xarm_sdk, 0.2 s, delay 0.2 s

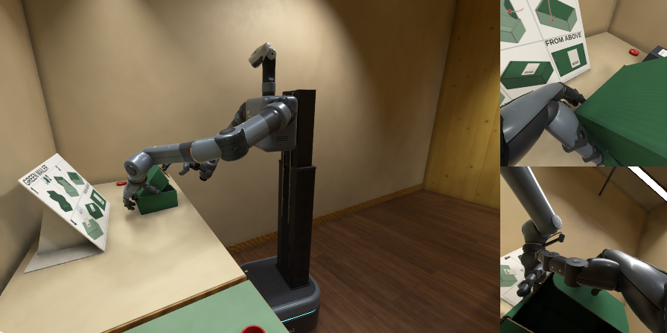R 547 -32 162, 88 23 -41, 40 11 91, 36, tips 105 27 81, 24 54 124, 6 106 125, -13 54 120. L 640 56 74, -42 -52 -74, -91 24 35, 95, tips 17 11 122, 28 -95 126, 6 -105 125, -18 -105 121. Base. Camera 493 1060 440, -30 -92 -25, -95 31 -1
right.set_servo_cartesian([546.9, -32.3, 162.0, 114.3, 0.3, 104.6])
right.set_gripper_position(318)
right.move_thumb(105.5, 27.3, 81.2)
right.move_index(24.1, 53.8, 123.9)
right.move_middle(5.6, 105.6, 125.1)
right.move_ring(-13.2, 54.0, 120.0)
left.set_servo_cartesian([639.7, 55.9, 74.2, 154.9, -34.8, -90.1])
left.set_gripper_position(841)
left.move_thumb(16.8, 11.3, 122.2)
left.move_index(28.0, -95.1, 125.9)
left.move_middle(5.6, -105.2, 124.9)
left.move_ring(-17.8, -105.2, 121.0)
base.move(0.0, 0.0, 0.0)

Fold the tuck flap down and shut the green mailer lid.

right.set_servo_cartesian([551.8, -31.0, 164.5, 132.7, 0.5, 104.3])
right.set_gripper_position(315)
right.move_index(24.0, 52.1, 123.8)
right.move_middle(5.6, 105.8, 125.4)
right.move_ring(-13.2, 53.7, 119.4)
left.set_servo_cartesian([638.6, 54.8, 74.7, 154.9, -34.9, -90.4])
left.set_gripper_position(817)
left.move_thumb(16.8, 11.6, 122.8)
left.move_index(27.1, -89.1, 127.3)
left.move_middle(5.6, -105.5, 124.8)
left.move_ring(-18.1, -105.4, 121.0)
